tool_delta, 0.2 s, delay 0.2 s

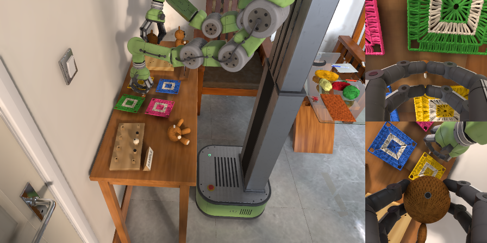R -146 617 1222, -20 92 -35, -85 -34 -41, 43, tips 20 -28 145, 18 30 145, -18 31 145, -18 -30 145. L -196 821 1067, -1 100 0, -97 -1 23, 0, tips 19 6 132, 18 -6 132, -18 -8 131, -18 6 131. Base. Camera 1643, 1 70 72, 100 -2 0

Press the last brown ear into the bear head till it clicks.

R500500500500500500485t498542479i501441463m501440455r501558458 L502499470500500495626t500567515i500435515m500435516r500567516 B500500500
